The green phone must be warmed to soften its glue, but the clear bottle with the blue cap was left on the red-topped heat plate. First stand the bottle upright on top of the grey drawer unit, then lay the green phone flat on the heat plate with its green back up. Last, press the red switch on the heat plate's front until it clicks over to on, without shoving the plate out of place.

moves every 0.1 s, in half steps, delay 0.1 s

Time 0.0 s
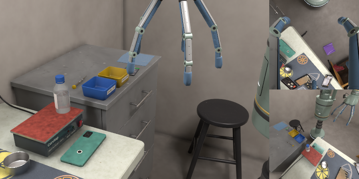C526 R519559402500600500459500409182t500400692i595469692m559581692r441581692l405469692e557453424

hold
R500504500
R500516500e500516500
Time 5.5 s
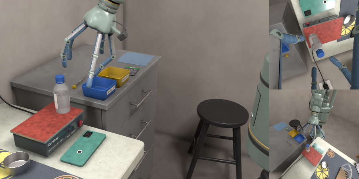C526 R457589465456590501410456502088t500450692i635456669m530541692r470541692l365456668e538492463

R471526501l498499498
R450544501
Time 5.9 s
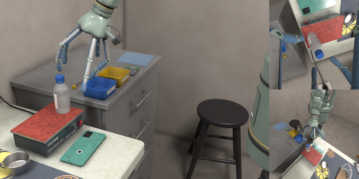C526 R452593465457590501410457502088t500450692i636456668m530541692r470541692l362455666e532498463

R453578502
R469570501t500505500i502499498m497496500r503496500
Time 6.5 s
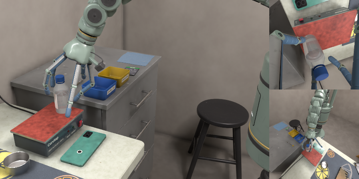C526 R441613465457590501410457502079t500455692i637456667m527537692r473537692l368457671e522518463

Rt500510497i498501501m494492498r506492498l497499497
Rt500505500i502499498m497496500r503496500l493498494
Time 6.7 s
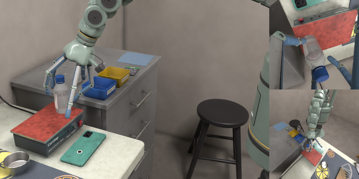C526 R441613465456590501410456502073t500459692i637456667m525535692r475535692l368457671e522518463

Rt500508501i503499497m495494501r505494501
Rt500509502m494492501r506492501
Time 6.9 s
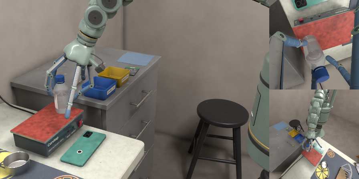C526 R441613465456590501410456502061t500465690i633457671m522530690r478530691l369457672e522518463

Rt500511500m493490500r507490500
Rt500503499i500500499m498498499r502498499l499500499
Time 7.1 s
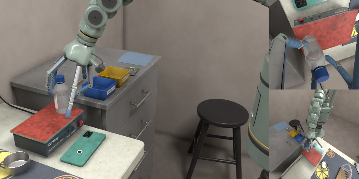C526 R441613465456590501410456502053t500469692i638455666m520527692r480527692l363456667e522518463

Rt500509496i495502505m496495497r504494497l502501502
Rt500516494i491503508m492489495r508489495l507502506
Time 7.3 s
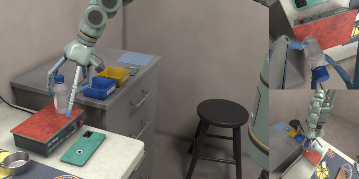C526 R441613465456590501410456502049t500471692i638455666m518525692r482525692l363455667e522518463

Rt500517494i491503507m491488495r509487495l510503508
Rt500518494i491503507m491487496r510486495l510503508
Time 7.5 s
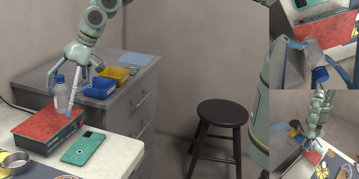C526 R441613465456590501410456502047t500472691i634456670m518524691r482525691l367457670e522518463

Ri491503507l506502505
Ri491503507l502501501
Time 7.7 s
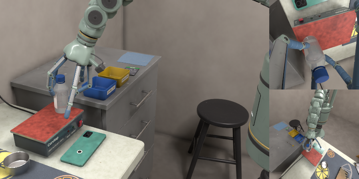C526 R441613465456590501410456502046t500472691i627459674m517524690r482524691l378460679e522518463

Ri490503506l501500500
Ri490503506l502501501
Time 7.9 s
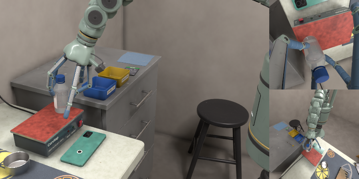C526 R441613465456590501410456502046t500473691i622460679m517524691r482524691l380461681e522518463

R500494500500502500500i491503506l507502504
R500472500500504500500i490503505l508503505
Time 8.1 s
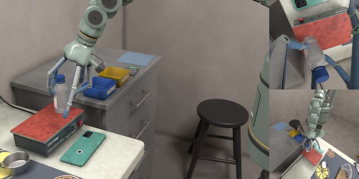C526 R441613465456590501410456502046t500473691i615463683m517524691r482524691l381461681e522518463

R499446503500508500500i494502503
R502424520500512500500l505502503
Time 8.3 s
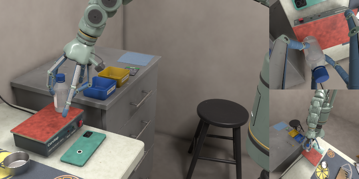C526 R441611465456590502410456503046t500473691i609464687m517524691r482524691l386463684e522517462

R507418542500516500500i496501501
R513442574499516498500
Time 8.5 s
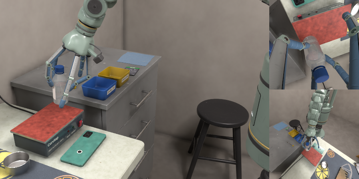C526 R441603467456590503411456507046t500473691i606465688m517524691r482524691l389464686e524512462

R514468596500516500500
R516492610500516500500
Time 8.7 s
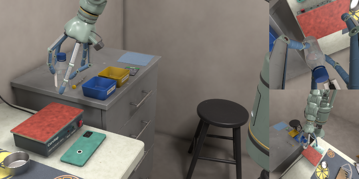C526 R442596474456590506411456512046t500473691i603467689m517524691r482524691l391465687e525507466

R518498610500514500500
R516502610501514497500
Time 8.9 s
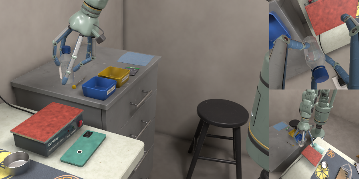C526 R443595486456590508412456517046t500473691i602467689m517524691r482524691l391465687e527506472

R516500610502514499500
R516498610500514500500
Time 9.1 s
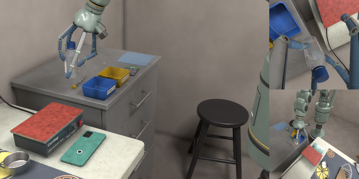C526 R445595498458590510413456522046t500473691i602467689m517524691r482524691l391465687e527507479

R515496613501516502500m490488496l501500500
R514498611503516501500m490488496
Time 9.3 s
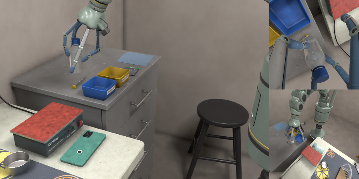C526 R447595509458590512414457526045t500473691i602467689m517524691r482524691l391465687e528508485

R517502608502516499500m490488496l502501500
R516502610500514500500m490489496l503501501e499544551
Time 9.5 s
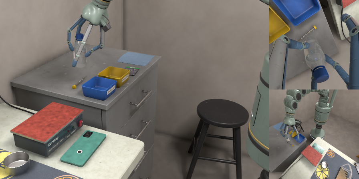C526 R449595521459590515416456531045t500473691i602467689m517524691r482524691l392465687e528511491

R513504609500514500500m490489496l504501502
R515524602502514499500m490489496l504501502
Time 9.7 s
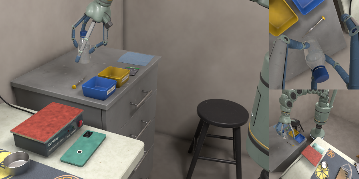C526 R450595533460590517417456535045t500473691i602467689m517524691r482524691l394466688e528515497

R512546591503512501500m490489496e498570555
R508562558503508501500m489489496e502548541
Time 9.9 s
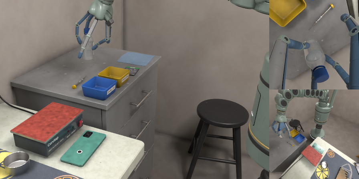C526 R452597544461590519419457540045t500473691i602467689m517524691r482524691l396466689e527523503

R505566528m489489496e501532523
R500540506m489489496
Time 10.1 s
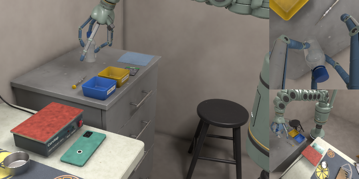C526 R453604551462590521420457542045t500473691i602467689m517524691r482524691l397467690e528530508

Rm489489496
Rt500516495m489489496
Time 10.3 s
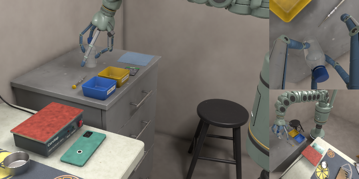C526 R453609552462590521420456542045t500473691i602467689m517524691r482524691l398467690e527532508

Rm489489496
Rm489489496
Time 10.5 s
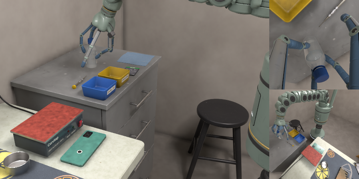C526 R453609552461590521421456542045t500473691i602467689m517524691r482524691l398467690e528531508

Rm489489496
Rm489489496
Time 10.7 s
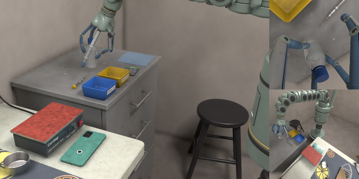C526 R453609552461590521421456542045t500473691i602467689m517524691r482524691l398467690e528531508

Rm489489496
R499498498m489489496
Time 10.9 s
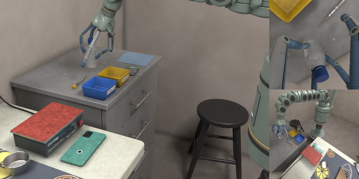C526 R453609552461590521421456542045t500473691i602467689m517524691r482524691l398467690e528531508

Rm489489496
R500498500498500501500m489489495
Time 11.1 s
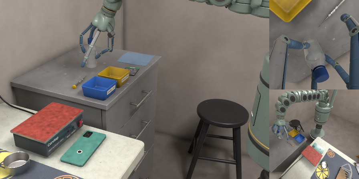C526 R453609552461590521421456542045t500473691i602467689m517524691r482524691l398467690e528531508

Rm489489495
Rm488489495
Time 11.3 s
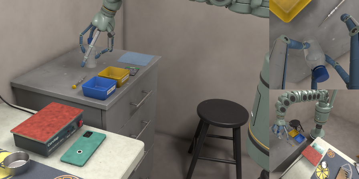C526 R453609552461590521421456542045t500473691i602467689m517524691r482524691l398467690e528531508

R499506498m489489496
R500518500m489489496
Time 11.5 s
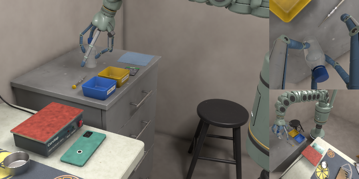C526 R453609552461590520421456542045t500473691i602467689m517523691r482524691l398467690e528532509

R500528500m488489496
R500532500m488489495
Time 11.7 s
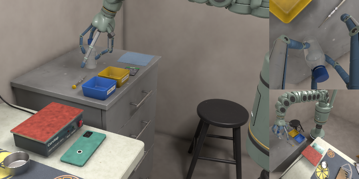C526 R453610552461590520421456542045t500473691i602467689m517524691r482524691l398467690e528533509

R500524500m488489495
R500512500m488489495
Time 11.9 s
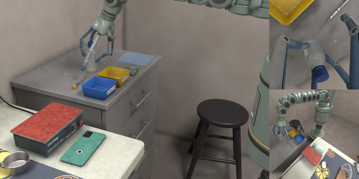C526 R453613552461590520421456542045t500473691i602467689m517524691r482524691l398467690e527534509

Rm488490495
Rm488490495
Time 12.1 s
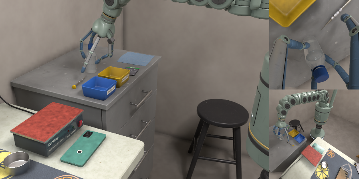C526 R453615552461590520421456542045t500473691i602467689m517523691r482524691l398467690e527535509

Rm488490495
Rm488490496
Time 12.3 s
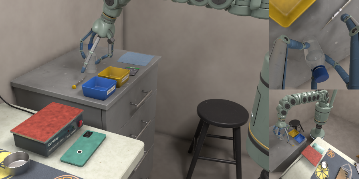C526 R453615552461590520421456542045t500473691i602467689m517523691r482524691l398467690e527535509

Rm488490496
R502502499m488490496
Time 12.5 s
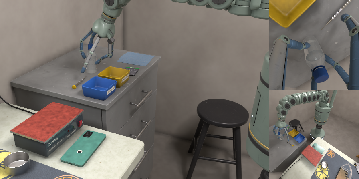C526 R453615552461590520421456542045t500473691i602467689m517523691r482524691l398467690e527535509

R503502501m488490495
Rm488490495
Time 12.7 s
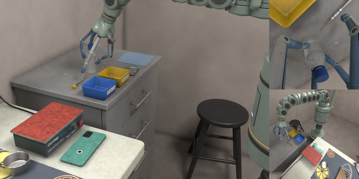C526 R453615552461590520421456542045t500473691i602467689m517524691r482524691l398467690e527535509

Rm488490495
Rm487490495
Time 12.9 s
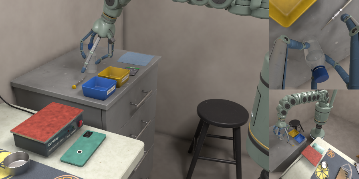C526 R453615552461590520421456542045t500473691i602467689m517524691r482524691l398467690e527535509

Rm487490496
Rt500512497m490492497r508490497
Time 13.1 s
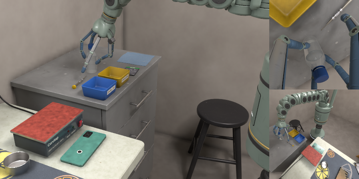C526 R453615552461590520421456542045t500473691i602467689m517524691r482524691l398467690e527535509

Rt500504499m497497499r503497499
R500500500t500499500m500501500r500501500
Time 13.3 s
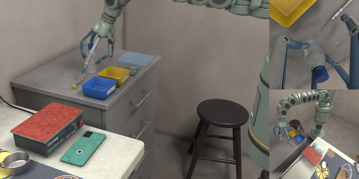C526 R453615552461590520421456542045t500473691i602467689m517524691r482524691l398467690e527535509

R500496500t500499500m501501500r499501500
R500488500t500498500m501501500r499501500
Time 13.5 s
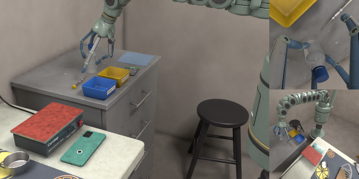C526 R453615552461590520421456542048t500472691i602467689m518525691r482525691l398467690e527535509

R503466497t500498500m501502500r499501500
R508440493t500498500i502499499r499501500l498499499
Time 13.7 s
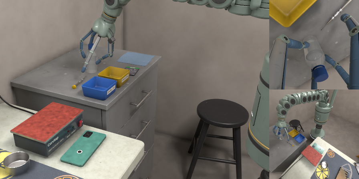C526 R453614552461590520421456542050t500470691i602467689m518525691r481526691l398467690e527534509

R512414486t500492500i515495492m504506500r496506500l485495492
R515404474t500486500i524492486m507510500r492510500l480494489
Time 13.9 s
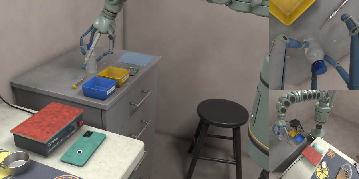C526 R454609552461590520421456542053t500469691i602467689m519527691r480527691l397467689e528529508

R514424443498498494500t500482500m510514500r490514500l477493485
R511452417496496489500t500482500i515495489m511515500r489515500l481494486
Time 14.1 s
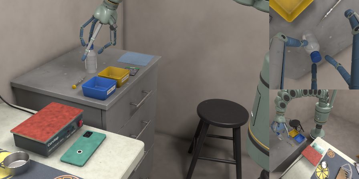C526 R456599549461590521421456542066t500462691i616462682m523531691r477532691l384462683e531518506

R508484399496496487500t500483500i511496491m511515500r489515500l485495488
R506496393494498489500t500483500i509497493m511515500r489515500
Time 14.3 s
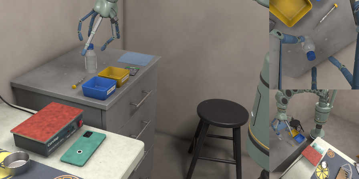C526 R457594543462590520420457542083t500452691i625459676m528538691r472539691l375459676e531511502

R507506391494498487500t500483500i506498496m510514500r490514500l496499496
R506506391494496487500t500483500i504499497m510514500r490514500l498499498
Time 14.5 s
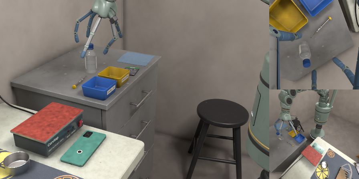C526 R458593529466593517417462541113t500438691i634456669m537550691r463551691l364456667e531507495

R508506393494496487500t500483500m510514500r490514500
R507506391494496489500t500484500m510514500r490514500
